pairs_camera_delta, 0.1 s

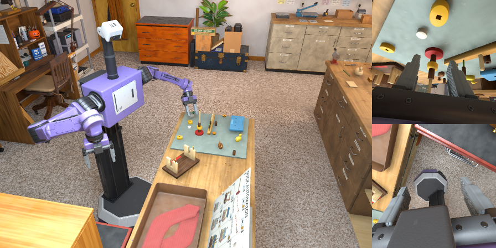R -366 161 1193, 1 83 56, -91 23 -33, 94. L 45 -72 1935, 22 98 -1, 93 -21 29, 49. Base. Camera 1130, -1 -83 -56

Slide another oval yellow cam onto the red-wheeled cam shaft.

R: position x=+0 y=+0 z=+0 | L: position x=-21 y=-8 z=+44 rotation rx=+0.4 ry=-0.6 rz=+0.0
